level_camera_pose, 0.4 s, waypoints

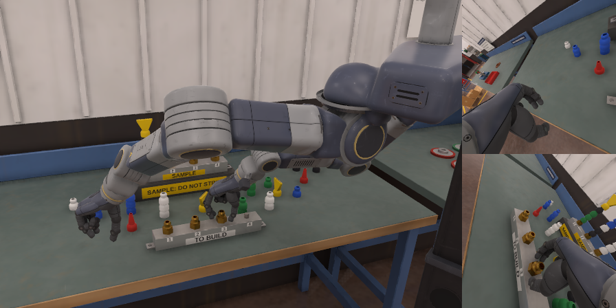R -13 644 1029, -1 100 4, -95 -2 31, 40, tips 15 19 124, 23 74 125, 6 74 125, -10 41 65, -21 40 59. L -288 562 811, 0 100 0, 93 0 -38, 38, tips 15 -20 124, 23 -74 125, 6 -73 125, -10 -40 66, -21 -39 60. Base. Camera 1555, 1 40 92, 100 -2 0
R497661507499600504405498531040t500500500i500500500m500500500r500500500l500500500 L428641453500600500593500462038t500500500i500500500m500500500r500500500l500500500 B500500500

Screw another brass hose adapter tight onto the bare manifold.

R497661507498600500409499459040l500499501 L428641453500600500593500462039t501500500r500500499
